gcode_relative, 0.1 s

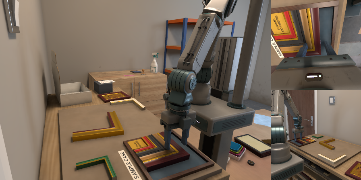R 404 285 54, 0 0 -100, -100 1 0, 60. Base. Camera 757 713 404, -39 -87 -28, -91 41 2

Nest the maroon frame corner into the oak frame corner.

G91 G1 X6.6 Y-10.2 Z7.7 A0.0 B0.0 C-0.5 S60.2
